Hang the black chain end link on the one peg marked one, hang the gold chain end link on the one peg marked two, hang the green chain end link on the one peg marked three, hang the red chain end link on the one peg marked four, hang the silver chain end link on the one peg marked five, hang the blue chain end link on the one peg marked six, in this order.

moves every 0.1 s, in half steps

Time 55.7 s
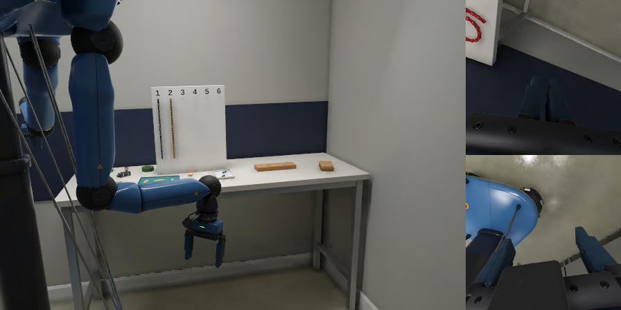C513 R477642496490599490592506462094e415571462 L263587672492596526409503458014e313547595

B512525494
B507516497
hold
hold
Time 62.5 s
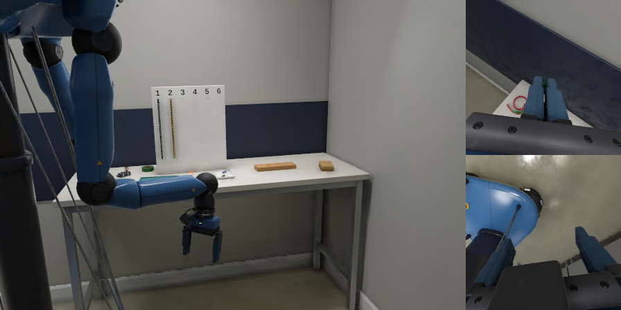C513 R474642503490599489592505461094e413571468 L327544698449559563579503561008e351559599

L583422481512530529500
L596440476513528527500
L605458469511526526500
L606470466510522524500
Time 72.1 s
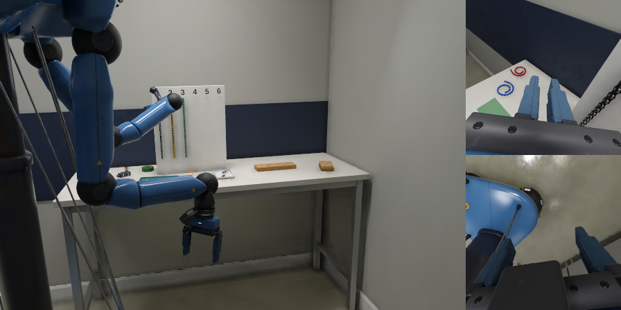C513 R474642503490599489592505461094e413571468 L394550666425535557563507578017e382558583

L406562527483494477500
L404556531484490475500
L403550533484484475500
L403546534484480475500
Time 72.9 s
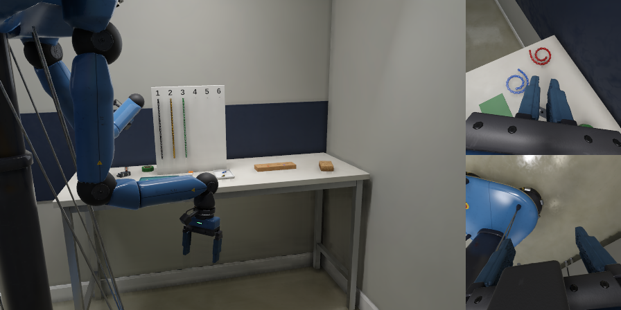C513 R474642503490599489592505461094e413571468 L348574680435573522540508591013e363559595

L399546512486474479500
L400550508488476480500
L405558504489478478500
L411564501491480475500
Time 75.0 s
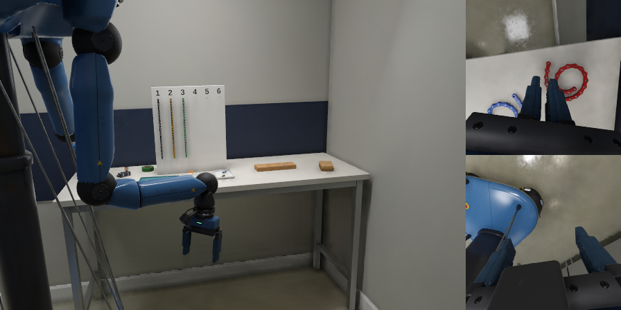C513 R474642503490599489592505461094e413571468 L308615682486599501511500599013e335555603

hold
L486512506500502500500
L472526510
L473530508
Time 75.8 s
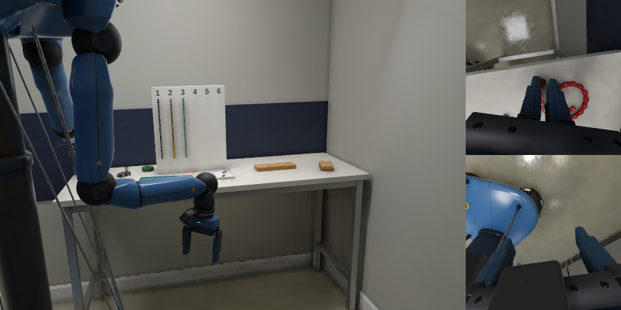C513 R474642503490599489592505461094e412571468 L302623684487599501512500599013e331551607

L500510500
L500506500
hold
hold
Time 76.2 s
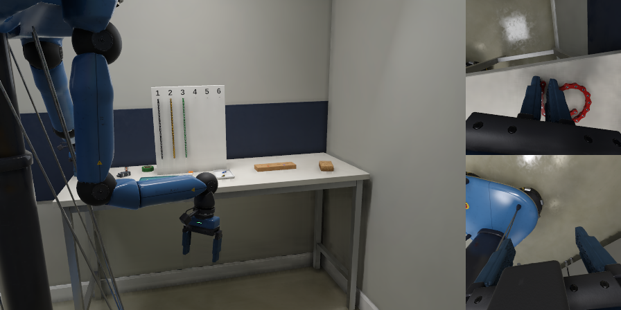C513 R474642503490599489592505461094e413571468 L302625684486599502512500599013e331551608

L500498500500500500487
hold
hold
hold
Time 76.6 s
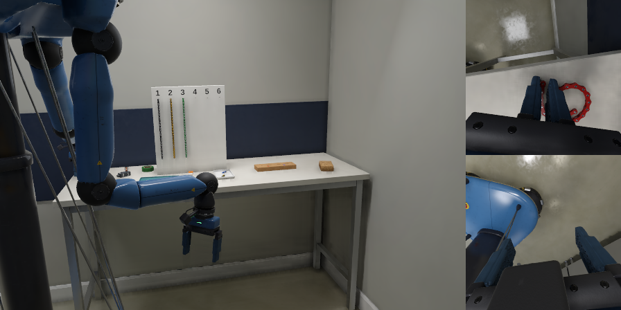C513 R474642503490599489592505461094e413571468 L302625684486599502512500599013e331551608

hold
hold
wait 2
L500498500
L500494500
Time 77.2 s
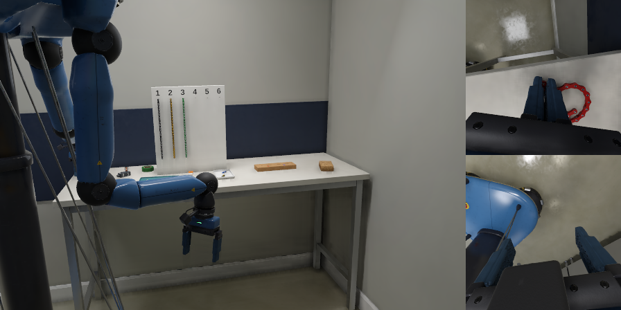C513 R474642503490599489592505461094e413571468 L302625684486599502512500599008e331551608

L500484500499502502500
L500470500499504506500
L501444498497508519500
L501420498493514530500
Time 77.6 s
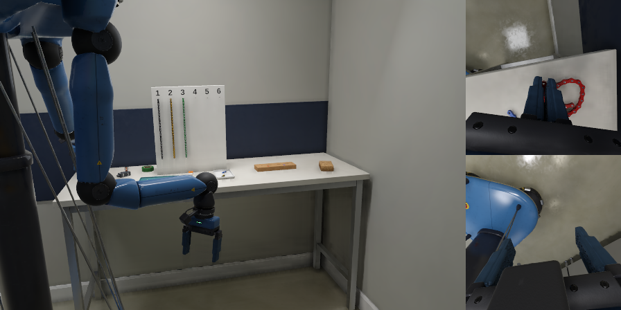C513 R474642503490599489592505461094e413571468 L302615684477597501516503599008e333552606

L501400498493516539500
L498388499496516546500
L496382500501514546500
L495378502504510543500
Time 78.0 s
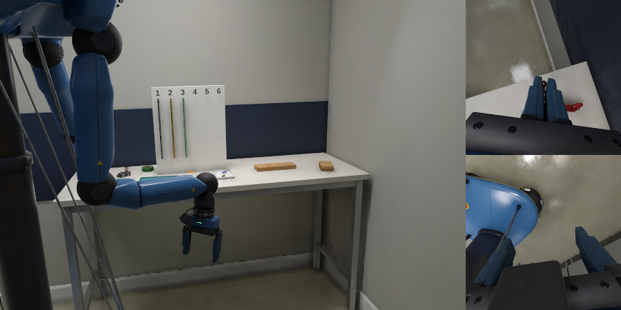C513 R474642503490599489592505461094e413571468 L301590684447585504525511596008e341555604

L495378502507508542500
L496378503507508542500
L503378499505510541500
L513378498506510540500
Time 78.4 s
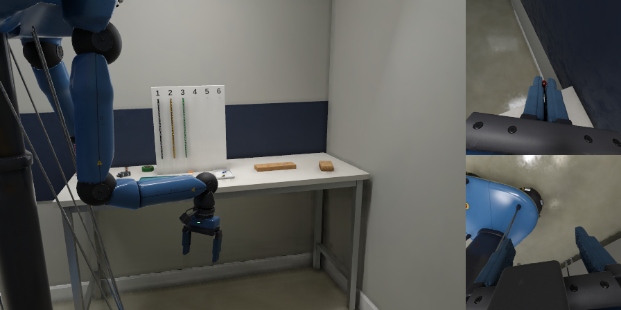C513 R474642503490599489592505461094e413571468 L302564684425564513528514595008e346556603

L529384497504512539500
L545390497502516539500
L565402494495518538500
L580418490491520538500
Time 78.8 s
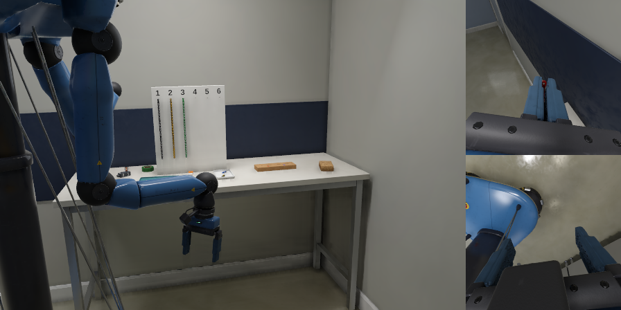C513 R474642503490599489592505461094e413571468 L311543683413544522534521592008e353557601

L594438489488524535500
L604454487488526532500
L610468486486526531500
L611480482484526530500
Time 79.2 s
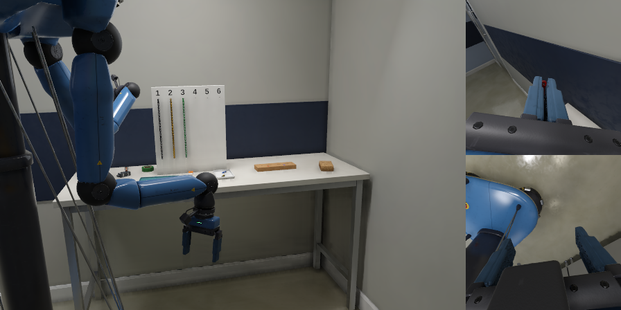C513 R474642503490599489592505461094e413571468 L337532680410523538544542579008e363559595

L610488481486526531500
L611492479487528529500
L611496478489528530500
L612498476490528531500
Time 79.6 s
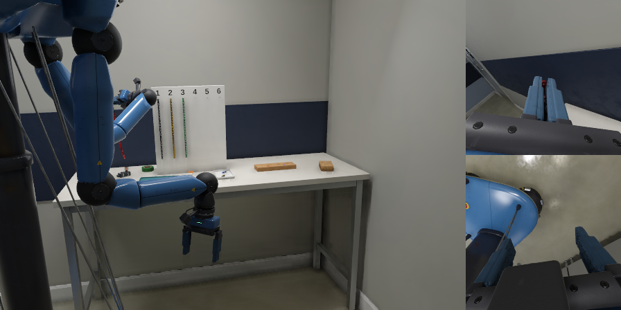C513 R474642503490599489592505461094e413571468 L362530675417507555547560565008e369562585

L613500474493530530500
L613500474497532530500
L613500474501532528500
L615498475504534527500
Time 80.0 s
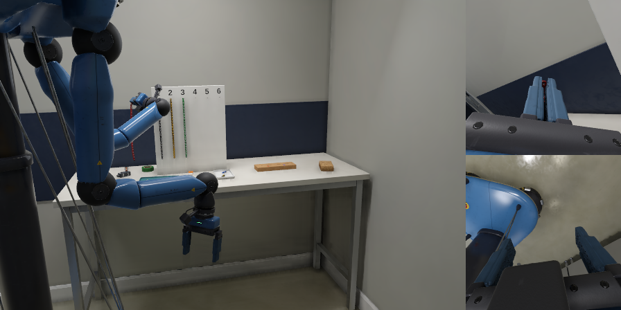C513 R474642503490599489592505461094e413571468 L387530669432491573547571552008e372565576

L618496479508536523500
L619494484511538517500
L621494494514538508500
L621492503515540497500
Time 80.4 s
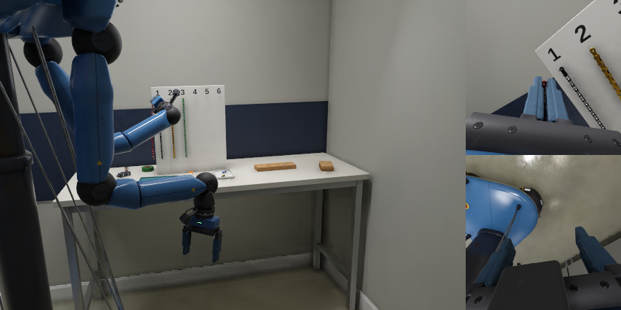C513 R474642503490599489592505461094e413571468 L414529666457477587553572545008e375565572

L620494514513540484500
L618494524511538470500
L615496536507536454500
L606498543500532441500
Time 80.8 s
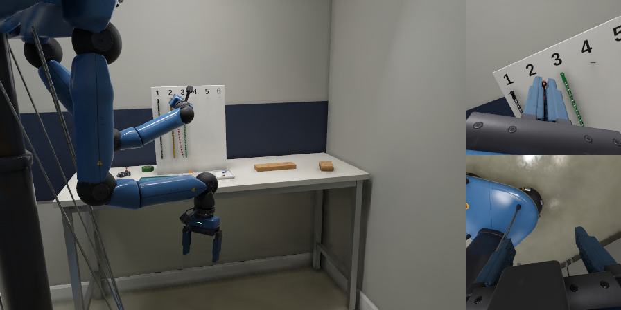C513 R474642503490599489592505461094e412571468 L440528672476479595580550532008e385560575

L590500543494524435500
L571502540491516436500
L551502532489508444500
L533502522490502454500
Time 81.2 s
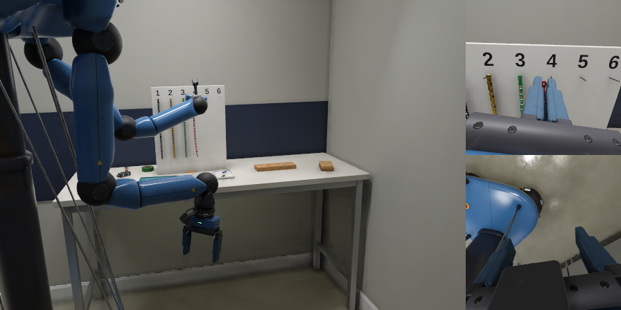C513 R474642503490599489592505461094e413571468 L454529679480493598596516521008e398550582

L519502515492500468500
L513500509495500479500
L506500506
L501500503499500497500
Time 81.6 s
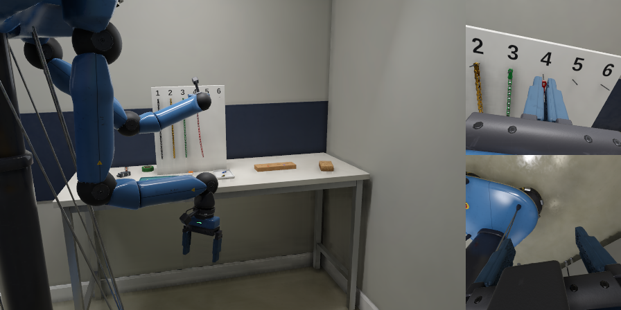C513 R474642503490599489592505461094e412571468 L457529681479500598598500521008e402545584

hold
hold
hold
hold
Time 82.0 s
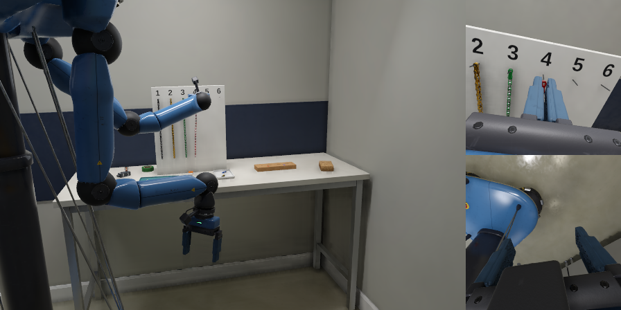C513 R474642503490599489592505461094e413571468 L457529681479501598598500521008e402545584

hold
hold
L498498499
hold
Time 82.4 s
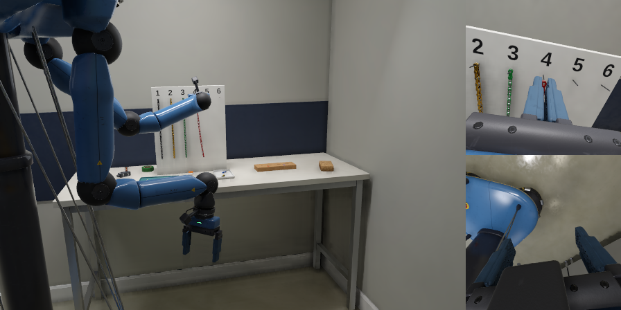C513 R474642503490599489592505461094e413571468 L457529681479501598598500521008e402546584

hold
hold
hold
hold
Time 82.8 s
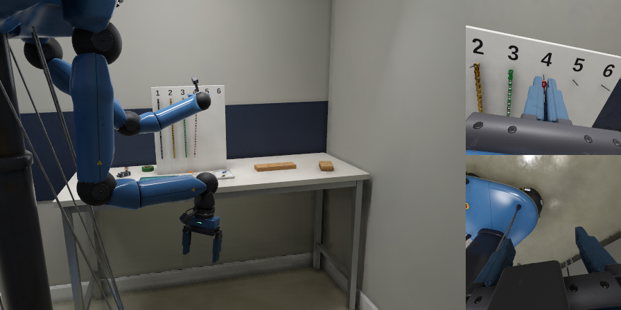C513 R474642503490599489592505461094e413571468 L457529681479501598598500521008e402546584

hold
hold
hold
hold
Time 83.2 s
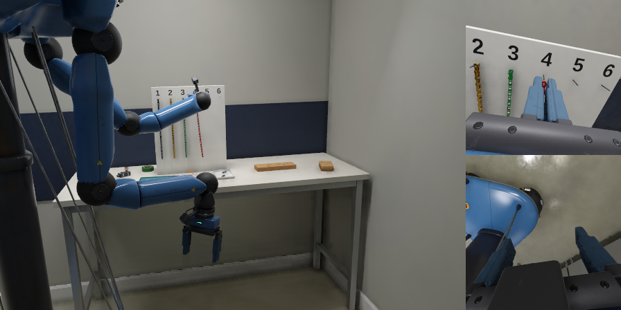C513 R474642503490599489592505461094e413571468 L457529681479501598598500521008e402546584

hold
hold
hold
hold
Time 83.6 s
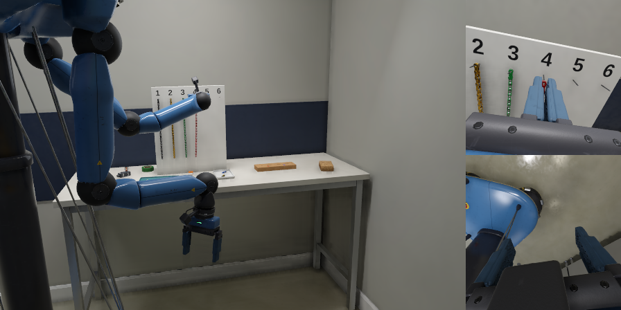C513 R474642503490599489592505461094e413571468 L457529681479501598598500521008e402546584

hold
hold
hold
hold
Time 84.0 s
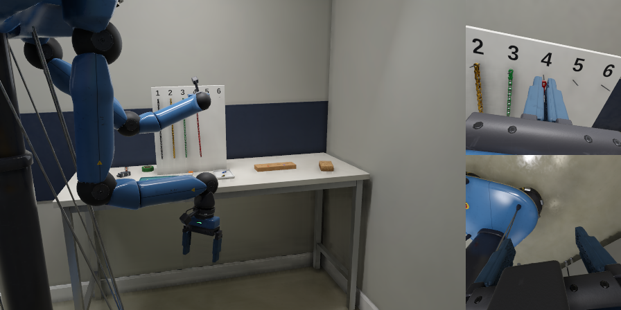C513 R474642503490599489592505461094e413571468 L457529681479501598598500521008e402546584

hold
hold
hold
hold
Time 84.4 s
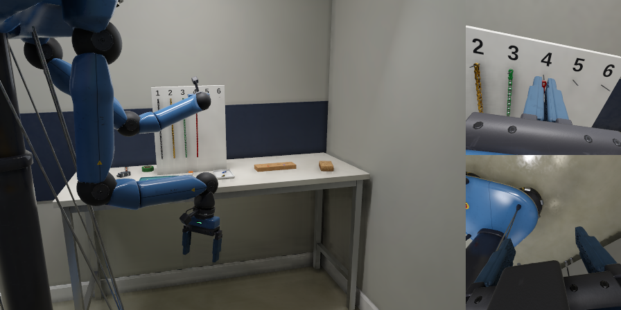C513 R474642503490599489592505461094e413571468 L457529681479501598598500521008e402546584

hold
L500502509
L498504517
L497504519
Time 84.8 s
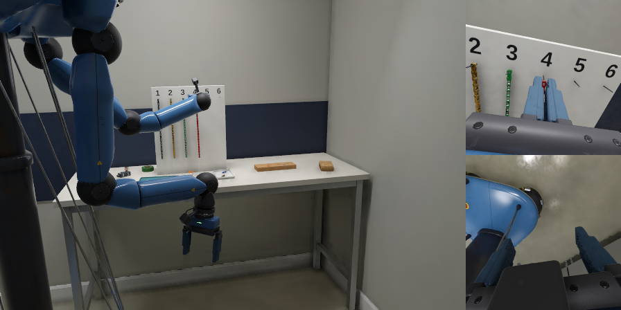C513 R474642503490599489592505461094e413571468 L457530683479500598598500521008e402545585

L498504517
L498502512
L498500508
L500500504
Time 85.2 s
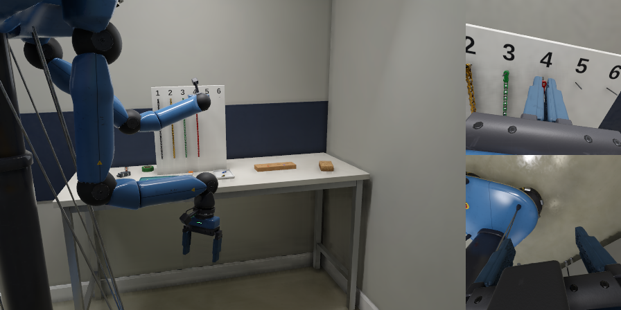C513 R474642503490599489592505461094e413571468 L456530686479500598598500521008e402544587

L498500504
L497500505
L499500506
L498500508
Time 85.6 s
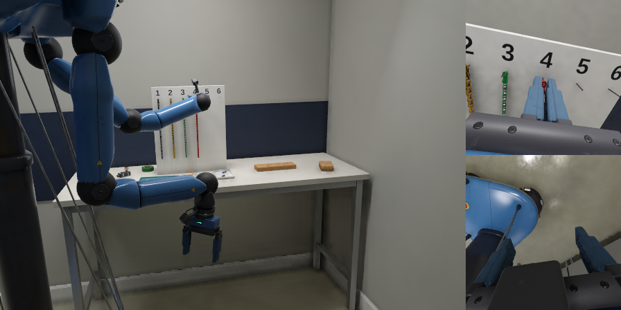C513 R474642503490599489592505461094e413571468 L456531687479500598598500521008e402544587

L498500508
L497500510
L497500510
L497500510
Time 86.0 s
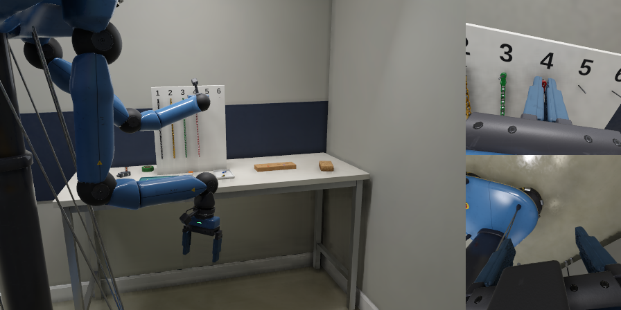C513 R474642503490599489592505461094e413571468 L456531690479500598598500521008e402543588

L497500510
L498500508
hold
hold
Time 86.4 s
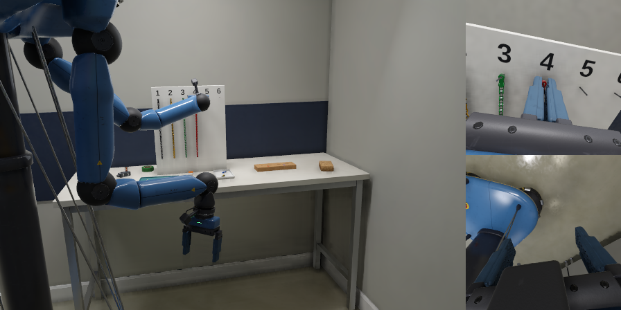C513 R474642503490599489592505461094e413571468 L455531691479500598598500521008e402542589

hold
hold
hold
hold
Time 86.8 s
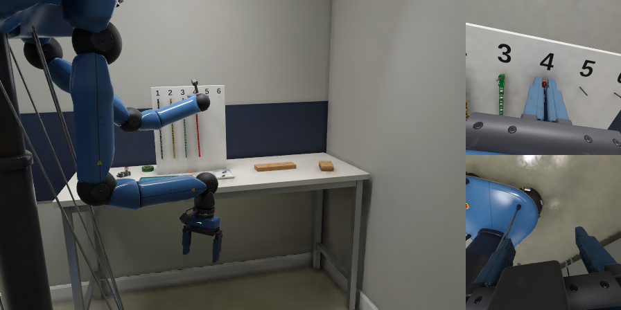C513 R474642503490599489592505461094e413571468 L455531691479501598598500521008e402543589

hold
hold
hold
hold
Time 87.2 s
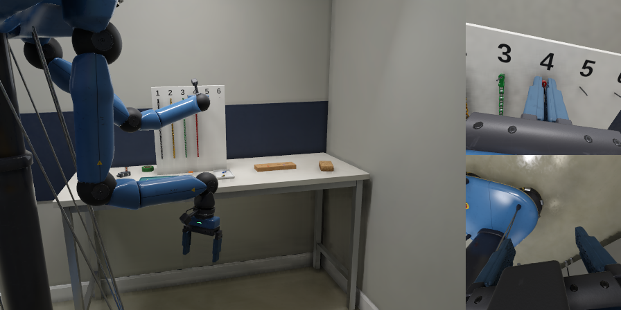C513 R474642503490599489592505461094e413571468 L455531691479501598598500521008e402543589

hold
L499498502500500500514
L499498502500500500512
hold
hold
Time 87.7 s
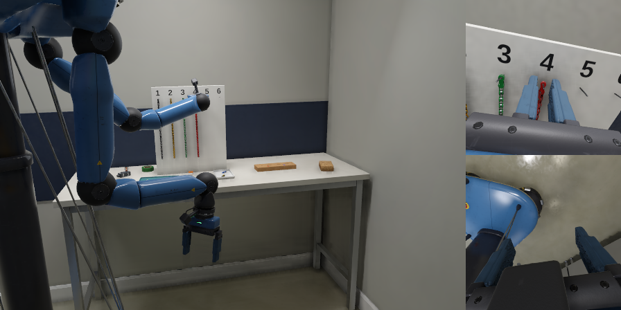C513 R474642503490599489592505461094e413571468 L455531691479501598598500521020e402542589

hold
L500500496
L502500492
L503498481
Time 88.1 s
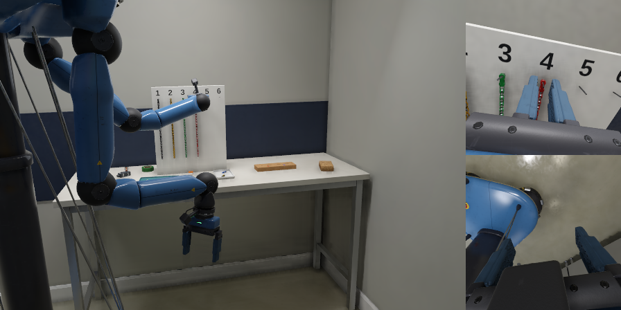C513 R474642503490599489592505461094e413571468 L456531690479501598598500521020e402543589

L504494471
L503498456498500499500
L495504441494500494500
L476520426485500490500
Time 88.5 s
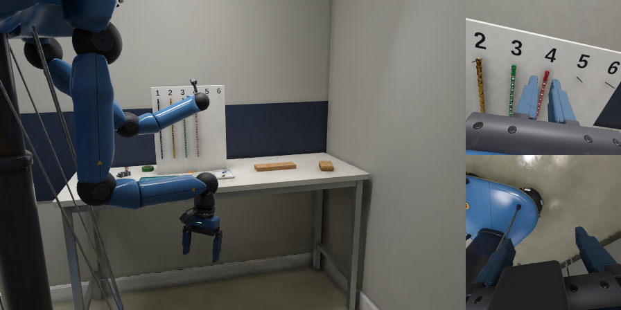C513 R474642503490599489592505461094e413571468 L455532679479505598598498521020e401547584

L456536417475500487500
L440548416471500487500
L432554419468500488497
L428556426465502493500
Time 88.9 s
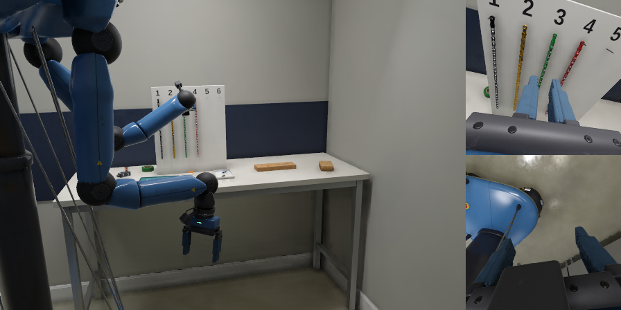C513 R474642503490599489592505461094e413571468 L442542660482529594598493521020e389558574

R500500500 L426560431463502496500
L424562435463502501500
L423562436462504503500
L419564439461506504500
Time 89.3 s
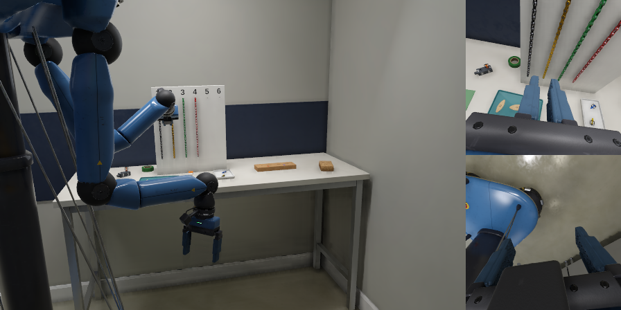C513 R474642503490599489592505461094e413571468 L425556646485554583598499518017e375566566

L417566442462508507497
L416566444461510509500
L416566444460510511500
L416568444460512511500
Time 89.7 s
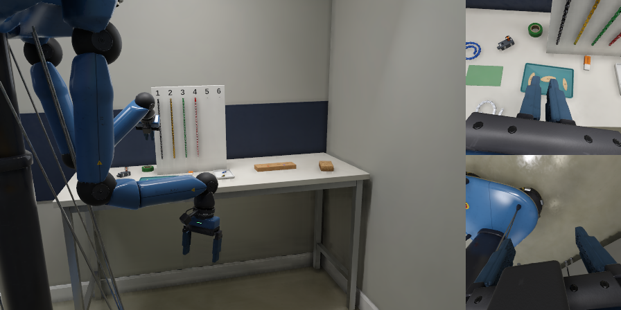C513 R474642503490599489592505461094e413571468 L407571633487575565599510508014e360570560

L418570445460512511500
L420572446461514509500
L423574448460514506500
L428580453462514503500
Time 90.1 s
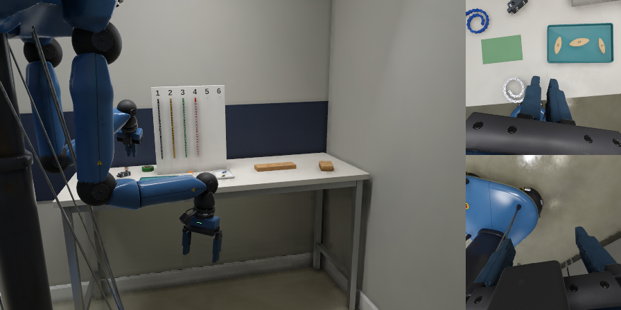C513 R474642503490599489592505461094e413571468 L391585623488589545599515495014e345571551

L437586457462512498500
L451592465465510493500
L462598473470508489500
L475584482478504486500
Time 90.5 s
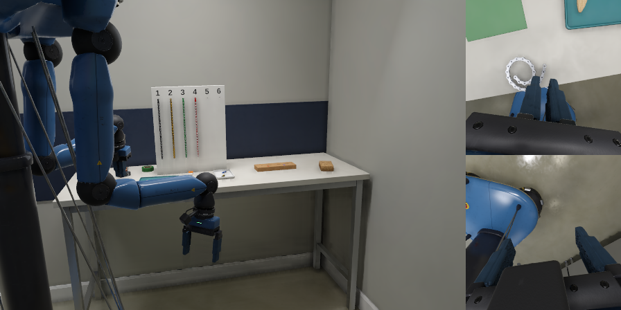C513 R474642503490599489592505461094e413571468 L379608614498598519598506483014e338570539

L490560490486502488500
L496532495492500494500
L498510499497500496500
hold
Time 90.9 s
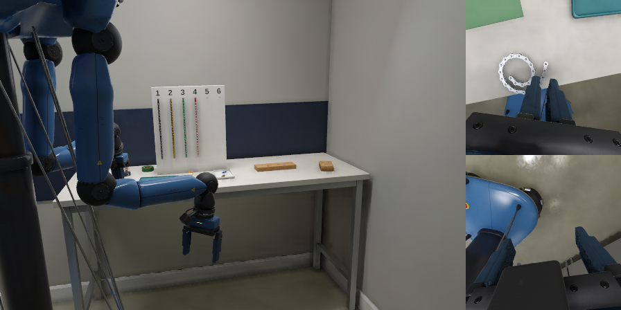C513 R474642503490599489592505461094e413571468 L378614613503599514598500483014e338570536

L500500500
hold
L502510510
L506524523499500502500
L506530528
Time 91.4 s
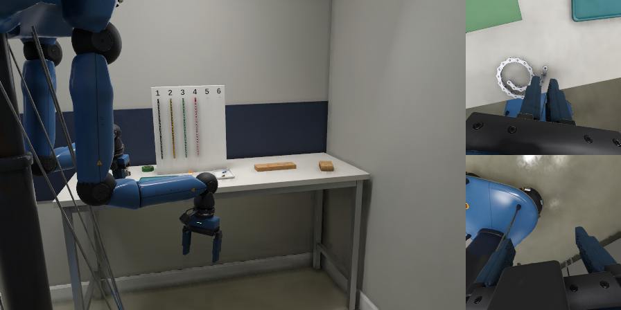C513 R474642503490599489592505461094e413571468 L379616615503599514598500483014e339570538

L504532522
L502530513
L501522503
L500514500
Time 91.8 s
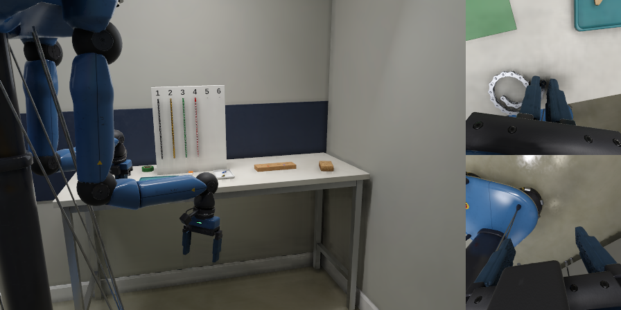C513 R474642503490599489592505461094e413571468 L380623619502599513598500483014e341571541

L500512500
L500508500
hold
hold
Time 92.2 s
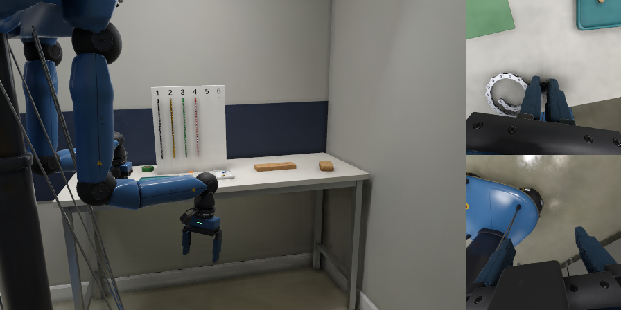C513 R474642503490599489592505461094e413571468 L380625619502599513598500483014e341570540

L500500500500500500486
hold
hold
hold
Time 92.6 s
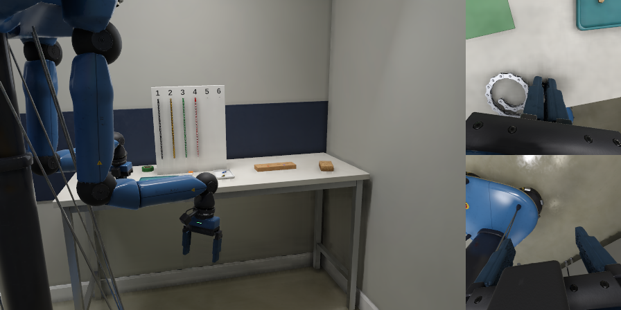C513 R474642503490599489592505461094e413571468 L380625619502599513598500483008e341570541

hold
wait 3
L500498500
L500494500
L500482500502500501500
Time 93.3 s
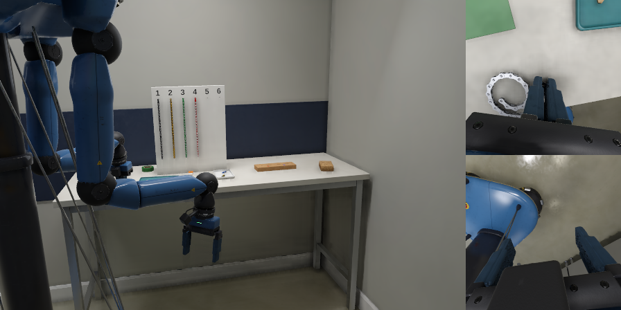C513 R474642503490599489592505461094e413571468 L380625619502599513598500483008e341571541

L498468499506500506500
L498444499516504517500
L500418500528506528500
L503398499539502534500
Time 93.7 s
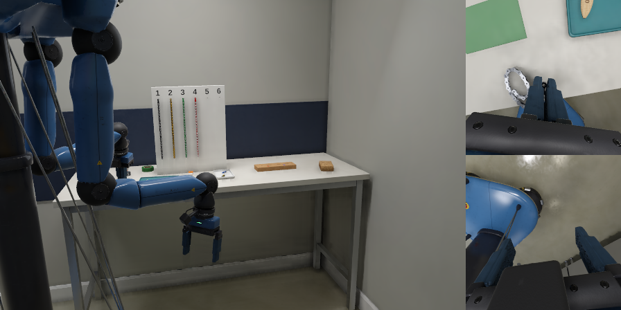C513 R474642503490599489592505461094e413571468 L380609619487595530596519482008e338570540

L503384499545496535500
L500378500549488531500
L497374501557482526500
L496374503560478518500
